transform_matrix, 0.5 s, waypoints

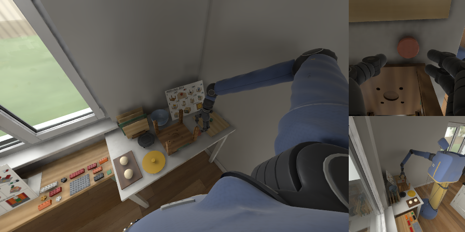R 626 -492 104, -1 11 -99, -100 -4 1, 72, tips 0 -48 177, 15 46 178, -15 46 178. Base. Head -23 47. Camera 130 -42 921, 62 -26 -74, -40 -92 0
matrix: 0.038 -0.999 -0.009 0.626 -0.994 -0.038 0.106 -0.492 -0.106 0.005 -0.994 0.104; gripper: 0.072; thumb: 0.000 -0.048 0.177; index: 0.015 0.046 0.178; middle: -0.015 0.046 0.178
base: 0.000 0.000 0.000
head: -0.406 0.822

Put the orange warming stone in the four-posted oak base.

matrix: 0.042 -0.999 0.001 0.623 -0.993 -0.041 0.107 -0.488 -0.107 -0.005 -0.994 0.030
head: -0.403 0.820
